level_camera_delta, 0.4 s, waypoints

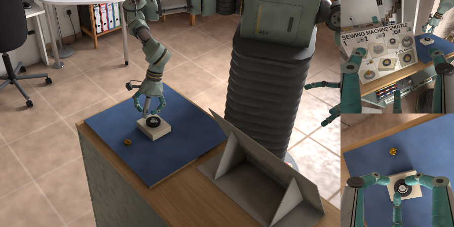R -90 1004 1169, -21 95 -25, 10 27 96, 37, tips 0 -26 133, 23 13 133, -23 14 132. L 505 854 1034, -89 37 -29, -43 -41 80, 142, tips 0 82 147, 71 -41 147, -71 -41 147. Base. Camera 1114, 0 65 76, 100 0 0

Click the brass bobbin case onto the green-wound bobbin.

R467499470469553496501t500500500i499500500m500500500 L500500500500500500500
